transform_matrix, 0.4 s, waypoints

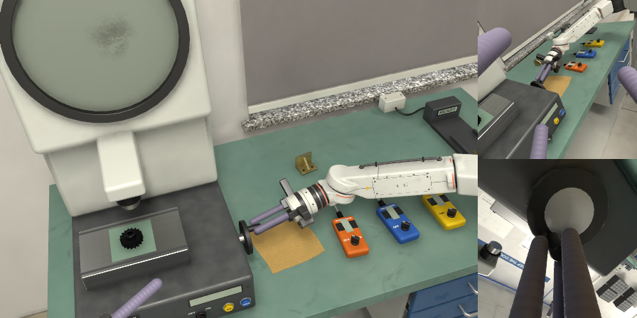R 689 -337 117, 62 76 -20, -13 -16 -98, 18. L 607 76 379, -15 -98 -12, -99 16 -6, 116. Camera 285 349 1048, 40 -63 -66, -87 -48 -7
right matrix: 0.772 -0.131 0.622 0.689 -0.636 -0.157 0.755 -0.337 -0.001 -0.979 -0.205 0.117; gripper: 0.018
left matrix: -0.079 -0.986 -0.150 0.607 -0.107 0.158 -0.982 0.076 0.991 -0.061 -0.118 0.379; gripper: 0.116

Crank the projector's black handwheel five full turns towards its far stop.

right matrix: 0.768 -0.133 0.626 0.714 -0.640 -0.160 0.752 -0.362 0.000 -0.978 -0.208 0.090; gripper: 0.012
left matrix: -0.079 -0.986 -0.150 0.608 -0.107 0.158 -0.982 0.076 0.991 -0.062 -0.118 0.379
